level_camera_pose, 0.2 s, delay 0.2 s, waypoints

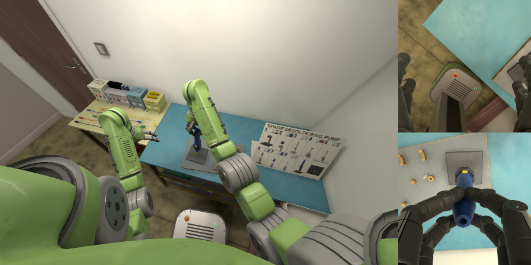R -11 559 399, 0 100 0, -94 0 33, 0, tips 20 -7 144, 18 7 145, -18 9 145, -18 -10 146. L -296 616 358, 5 98 17, 87 -13 47, 126, tips 18 74 147, 18 -74 147, -18 -74 147, -18 74 147. Base. Camera 848, 0 82 58, 100 0 0
R497640350500600500406500533000t500500500i500500500m500500500r500500500 L426654340505598517587487547126t500500500i500500500m500500500r500500500 B500500500

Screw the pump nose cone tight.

R497640350500600500419500559000t499502499i500493497m500493497r500511496
